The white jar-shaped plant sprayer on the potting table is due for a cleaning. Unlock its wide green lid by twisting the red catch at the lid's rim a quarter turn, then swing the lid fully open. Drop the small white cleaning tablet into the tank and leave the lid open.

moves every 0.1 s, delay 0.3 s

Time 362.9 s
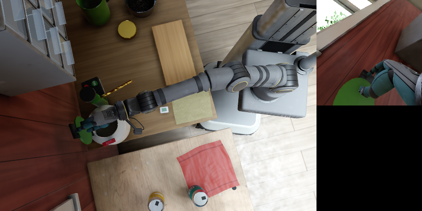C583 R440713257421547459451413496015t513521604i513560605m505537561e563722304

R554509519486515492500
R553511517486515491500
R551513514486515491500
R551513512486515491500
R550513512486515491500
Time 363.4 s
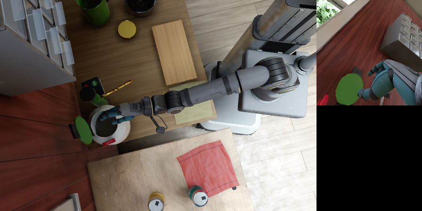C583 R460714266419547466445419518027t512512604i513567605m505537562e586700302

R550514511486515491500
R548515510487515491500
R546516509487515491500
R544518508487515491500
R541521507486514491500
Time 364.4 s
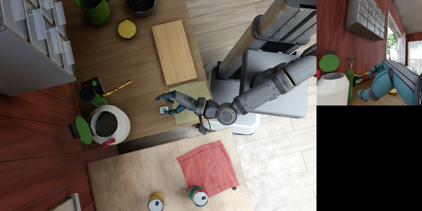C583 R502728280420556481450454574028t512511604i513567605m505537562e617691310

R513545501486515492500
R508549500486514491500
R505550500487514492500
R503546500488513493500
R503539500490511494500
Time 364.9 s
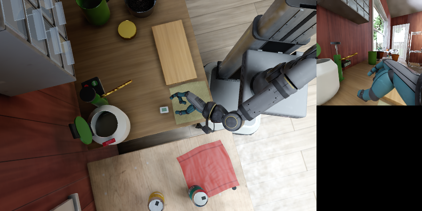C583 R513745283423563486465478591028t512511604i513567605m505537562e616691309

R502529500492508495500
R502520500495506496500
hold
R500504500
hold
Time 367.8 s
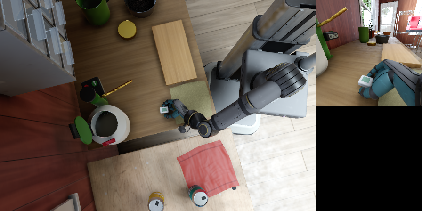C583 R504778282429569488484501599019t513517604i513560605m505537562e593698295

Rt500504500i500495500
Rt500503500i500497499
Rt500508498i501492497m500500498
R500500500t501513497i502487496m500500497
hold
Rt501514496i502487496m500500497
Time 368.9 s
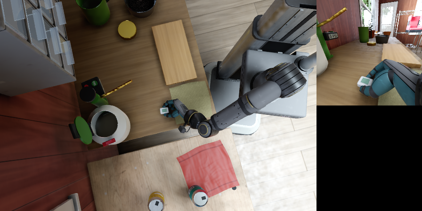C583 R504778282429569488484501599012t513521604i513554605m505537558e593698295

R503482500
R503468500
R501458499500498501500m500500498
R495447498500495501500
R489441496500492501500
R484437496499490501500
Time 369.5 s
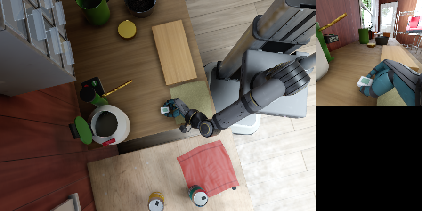C583 R505773282429569488484501599012t513521604i513554605m506537555e596696297

R480436495499489502500
R476437493499489502500
R470441491500488503500
R461449488500487503500
R452458486499487503500
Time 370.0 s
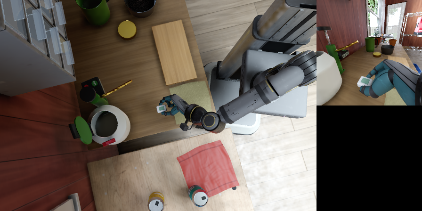C583 R500747280430568479472501596012t513521604i513554605m506537553e605692304

R444471484499487502500
R439483482499487502500
R436493480499488503500
R436500480499489503500
R443510482499490502500
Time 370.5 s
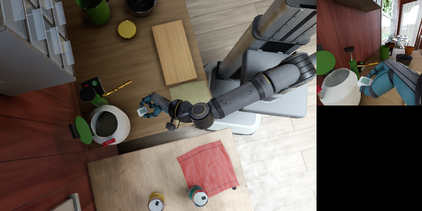C583 R482725275433566465455501589012t513521604i513554605m506537553e598695301

R453519485500492502500
R468526489
R481528492
R489526495
R494522497
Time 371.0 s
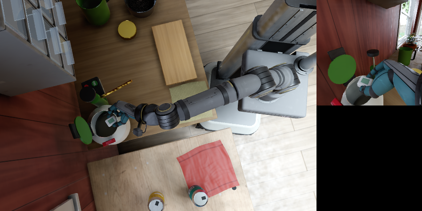C583 R456726266438564454441501581012t513521604i513554605m506537553e574710296

R496514498
hold
hold
hold
hold
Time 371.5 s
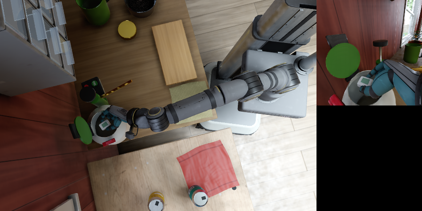C583 R450736264438563453440500580012t513521604i513554605m506537553e569716294

hold
R501499499
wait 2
Rt501507499i501494499
Rt500501500i500499500
Rt500499500i500501500
Rt500498500i500501500
Rt500498500i500502500
Rt500497500i500502500
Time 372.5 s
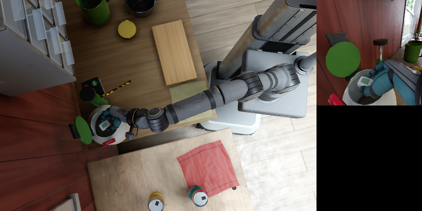C583 R450737264438563453440500580014t513520604i512555605m506537553e569716294

Rt500496500i500505500m500500503
Rt500498500i500505500m500500505
Rm500500505
Rm500500505
R502496500t500497500i500504500m500500504
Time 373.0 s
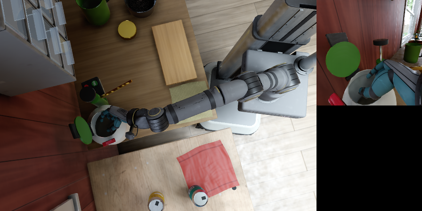C583 R450737264438563453440500580020t512516604i512561605m506537556e569716294

R504489501m500500503
R508479503
R513470505m500500501
R522463509t500496500i500504500
R533462514
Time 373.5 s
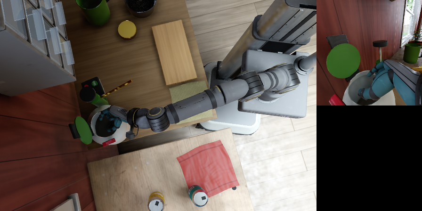C583 R451734264438563453440500580025t512513604i512565605m506537561e570715294

R540465517t500496500i500504500
R541471518t501496500i501503500
R534479514t501496500i501504500
R525486511i500503500
R516491506
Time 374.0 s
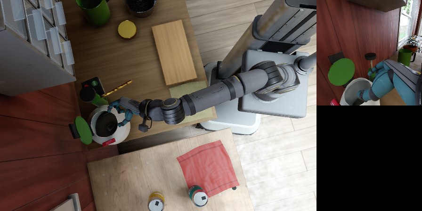C583 R463719270438563453440500580031t512509604i512570605m506537562e580704299

hold
hold
hold
hold
hold
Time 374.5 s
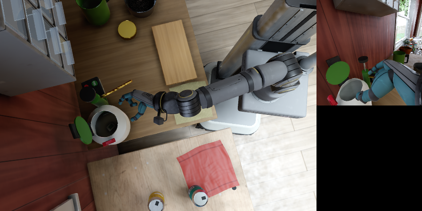C583 R472714274438563453440500580036t513506604i513573605m506537562e591697303

hold
hold
hold
hold
hold
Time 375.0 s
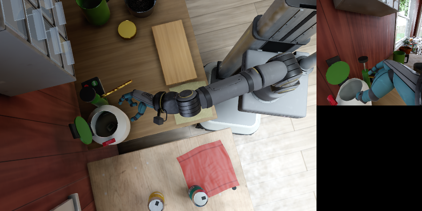C583 R472714274438563453440500580036t513506604i513573605m506537562e591697303

hold
hold
hold
hold
hold
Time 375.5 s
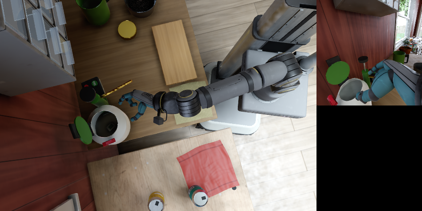C583 R472714274438563453440500580036t513506604i513573605m506537562e591697303

done
